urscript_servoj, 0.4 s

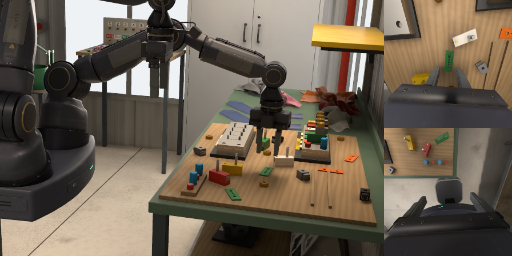R joints 93 -44 104 91 23 82 10, 377 -9 285, 0 0 -100, 0 -100 0, 110. L joints -6 64 -12 43 -10 74 80, 662 202 80, 0 0 -100, 97 -24 0, 40. Torso joints 540. Base. Camera 626 -1330 562, -12 96 -27, 99 13 4
servoj([1.6145, -0.7626, 1.8223, 1.5919, 0.3981, 1.4340, 0.1824]) # right
rq_move(0) # right
servoj([-0.1073, 1.1165, -0.2045, 0.7556, -0.1723, 1.2903, 1.3901]) # left
rq_move(163) # left
set_torso([0.540])
set_base([0.000, 0.000, 0.0000])

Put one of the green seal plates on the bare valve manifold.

servoj([-0.0913, 1.1694, -0.2079, 0.7535, -0.1700, 1.2371, 1.3982]) # left
